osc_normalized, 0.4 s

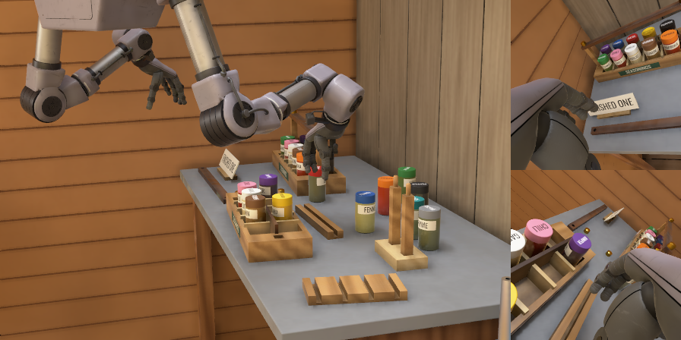R 404 -269 151, -1 1 -100, 39 92 0, 62, tips 15 8 124, 24 85 126, 5 85 126, -11 40 66, -27 38 59. L 385 300 266, 0 0 -100, -100 0 0, 96, tips 15 12 123, 26 -105 124, 5 -106 125, -16 -106 122, -40 -102 103. Base. Camera -903 -1430 588, 67 71 -24, 72 -69 -3

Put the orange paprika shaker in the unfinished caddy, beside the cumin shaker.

[0.537, -0.106, -0.063, -0.006, -0.004, -0.729, -0.29, 0.000, 0.000, 0.000, 0.000, 0.000, 0.000, 0.000, 0.000, 0.000, 0.000, 0.000, 0.000, 0.000, 0.000, 0.000, 0.000, 0.000, 0.000, 0.000, 0.000, 0.000, -1.00, 0.000, 0.000, 0.000, 0.000, 0.000, 0.000, 0.000, 0.000, 0.000, 0.000, 0.000, 0.000, 0.000, 0.000, 0.000, 0.000, 0.000, 0.000]
